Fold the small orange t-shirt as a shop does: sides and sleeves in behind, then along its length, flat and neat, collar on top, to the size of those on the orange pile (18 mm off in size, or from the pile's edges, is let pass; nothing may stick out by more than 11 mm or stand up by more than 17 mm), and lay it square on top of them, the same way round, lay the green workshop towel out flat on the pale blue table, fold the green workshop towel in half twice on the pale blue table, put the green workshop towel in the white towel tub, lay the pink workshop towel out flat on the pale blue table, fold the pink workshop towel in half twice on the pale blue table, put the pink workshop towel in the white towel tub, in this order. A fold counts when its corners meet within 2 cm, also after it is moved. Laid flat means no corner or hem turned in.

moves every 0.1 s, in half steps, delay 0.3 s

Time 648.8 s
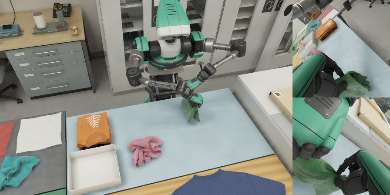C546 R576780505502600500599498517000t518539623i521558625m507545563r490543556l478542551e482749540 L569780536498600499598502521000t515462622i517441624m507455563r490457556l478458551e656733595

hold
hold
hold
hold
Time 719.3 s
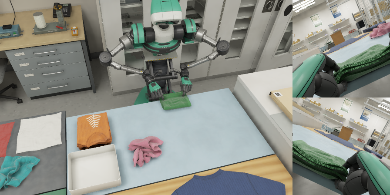C546 R529817559541581458521446418001t516536623i516562624m507543567r490540560l479540554e423772619 L567817569485579440480557580000t516463622i516438624m506456567r491460559l479460553e645760637

R501498497510500505500i502486495m500501498l500501498 L501498497510500503500m500499498r499499499
R501498497511500502500t501513496i502486495l500501499 L501498497512500504500t501489497m500499499l500499499
R501498497511500502500m500501499r499501499 L501498497512500504500i502514495r499499499
R501496497511500502500m500501499 L500498496510500503500t501488496i502515495r500499499
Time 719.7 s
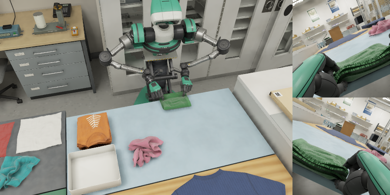C546 R529817559539584463522453414001t516536623i516561625m507544564r491541557l479541552e423770618 L567816569483582445479551583000t515463622i516439625m506456563r490459557l479459551e646758638

R500496496510500503500i502486495r499501499 L500498496510500503500r500498499
R500496496511500502500r500502499 L500496496510500503500
R500494496511500502500 L500494496510500503500
R502488495510500503500 L502490495509500501500e502480499
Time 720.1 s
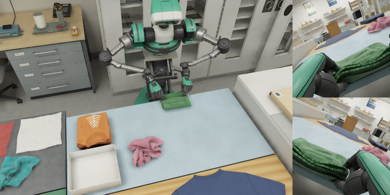C546 R529816558538587470522460411002t516536623i516561624m507545563r490541557l478542551e424769616 L567816568482585451478545587000t515462623i516439625m506455563r490457556l478458551e647757638

R502482495507500502500 L502482495507500502500
R502478495505500502500 L502478495505500502500
R500478496t501513495i502486495e502482493 L500478496504500500500
R501484497503500501500 L500484496
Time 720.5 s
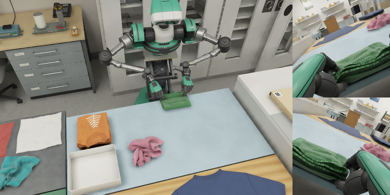C546 R529814558537590476523466409001t515536623i516560624m507545563r490543556l478542551e424767615 L567814568480588457477539589000t515462623i516440625m506455563r490457556l478458551e647753639

L499492498
L500498500
hold
hold
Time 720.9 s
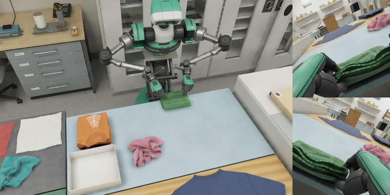C546 R530811557536591478523468408001t515537623i516560624m507545563r490543556l478542551e425764614 L567811567480589459477537590000t515462623i516440625m506455563r490457556l478458551e647751639

hold
R501492497 L501492497501500502500
R500482496 L500482496
R503470490 L500472489503500501500
R502464489500498500500 L501466487504500500500
R505458483 L502458482504500500500
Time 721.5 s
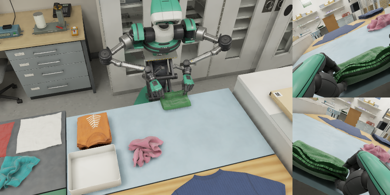C546 R530810556536591477523468408001t515537623i516560624m507545563r490543556l478542551e425764614 L567810566480589459477536590000t515462623i516440625m506455563r490457556l478458551e648751639

R504454482 L504454482505500502500e501470502
R505452479 L505454479e498468501
R505452479 L506454476503500501500
R506454475 L505452473503500501500
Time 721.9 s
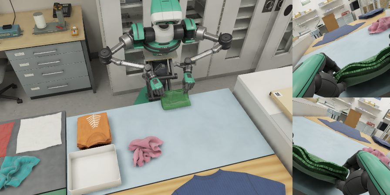C546 R530802553536591478524468408001t515537623i516560624m507545563r490543556l478542551e425761612 L567802563479590462477534591000t515462623i516440625m506455563r490457556l478458551e648746640

R506456475502500499500 L505454473
R506456470 L506454470503500501500
R505454473503500501500e512476485 L505456473
R504454477e510474488 L504454477503500501500
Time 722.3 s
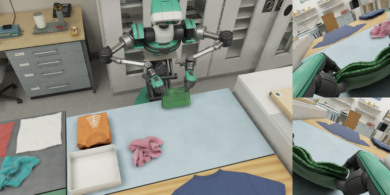C546 R532793548536591478524468408001t515537623i516560624m507545563r490543556l478542551e427758610 L569793558478591464477531592000t515462623i516440625m506455563r490457556l478458551e647742640

R503452484 L505452483
R502452489502500499500 L502450489
R502452493 L502452493
R502450493 L502450493e497476503
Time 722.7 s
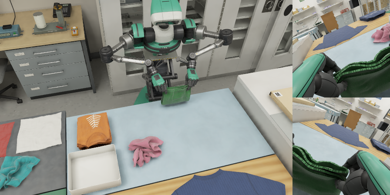C546 R532784544536591479524470408001t515537623i516560624m507545563r490543556l478542551e429753607 L569784553478591465477530593000t515462623i516440624m506455563r490457556l478458551e646737640

R502450493 L502450493e494474502
R502448495 L502448493
R500446496 L500446496
R501450497 L501452497
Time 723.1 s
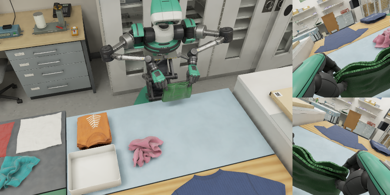C546 R533775542536591480524471407001t515537623i516560624m507545563r490543556l478542551e430751606 L570775552478591465476530593000t515462623i516440624m506455563r490457556l478458551e646733640

R499456498 L499456498
R500466500 L500466500
R500474500 L500474500
R500484500 L500484500
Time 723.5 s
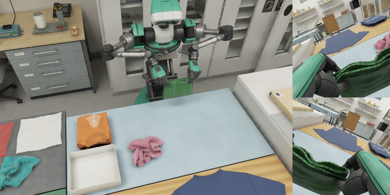C546 R533765541536591480524470407001t515537623i516560624m507545563r490543556l478542551e432747605 L570765551478591465476530593000t515462623i516440624m506455563r490457556l478458551e645730641

hold
hold
hold
hold
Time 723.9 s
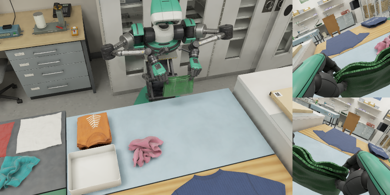C546 R533761541536591480523470407001t515537623i516560624m507545563r490543556l478542551e432746605 L570762551478591465476530593000t515462623i516440624m506455563r490457556l478458551e645729641

hold
hold
hold
hold
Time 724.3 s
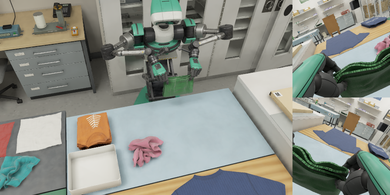C546 R533762541536591480523470407001t515537623i516560624m507545563r490543556l478542551e432746605 L570762551478591465476530592000t515462623i516440624m506455563r490457556l478458551e645729641

B501498500
B503494500
B506487500
B509480500
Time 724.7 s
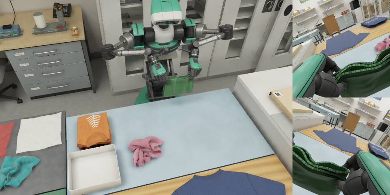C546 R533762541536591480523470407001t515537623i516560624m507545563r490543556l478542551e432746605 L570762551478591465476530592000t515462623i516440624m506455563r490457556l478458551e645729641

B512474500
B515468500
B518462500
B521455500
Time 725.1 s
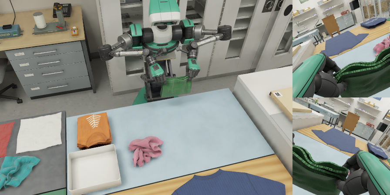C546 R527761537536591480523470407001t515537623i516560624m507545563r490543556l478542551e426746600 L564762546478591465476530592000t515462623i516440624m506455563r490457556l478458551e639729636

B523450500
B525446500
B527442500
B529438500
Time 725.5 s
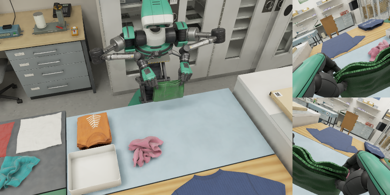C546 R511761526536591480523470407001t515537623i516560624m507545563r490543556l478542551e410746589 L549762536478591465476530592000t515462623i516440624m506455563r490457556l478458551e623729626

B531435501
B532432501
B533430500
B533429500
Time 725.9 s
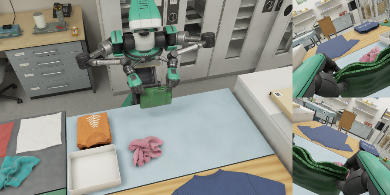C546 R489761511536591480524470407001t515537623i516560624m507545563r490543556l478542551e389746574 L527762520478591465476530592000t515462623i516440624m506455563r490457556l478458551e601729610

B533429500
B533428500
L501498502 B533428500
B533430500
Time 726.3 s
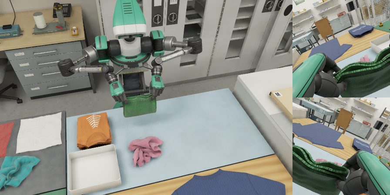C546 R464762492536591480524470407001t515537623i516560624m507545563r490543556l478542551e363746556 L501762502478591465476530592000t515462623i516440624m506455563r490457556l478458551e576729592

B532432500
B531435500
B529438501
B527442501
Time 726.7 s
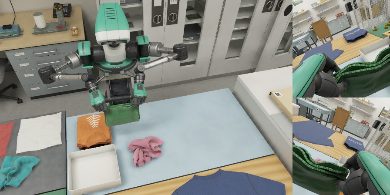C546 R438762474536591480523470407001t515537623i516560624m507545563r490543556l478542551e338746538 L475762484478591465476530593000t515462623i516440624m506455563r490457556l478458551e550729575

B525446500
B523451500
B521456500
B518461500
